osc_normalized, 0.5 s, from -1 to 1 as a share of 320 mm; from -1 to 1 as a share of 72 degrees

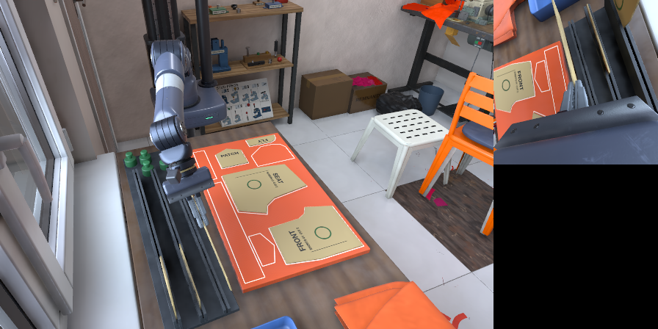R 831 -114 834, 52 15 -84, 1 -99 -16, 2. Base. Camera 1413 -226 1450, -74 29 -61, 36 93 0

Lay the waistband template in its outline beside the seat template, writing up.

[-0.083, 0.179, -0.056, 0.416, 0.002, -0.017, 1.00, 0.000, 0.000, 0.000]
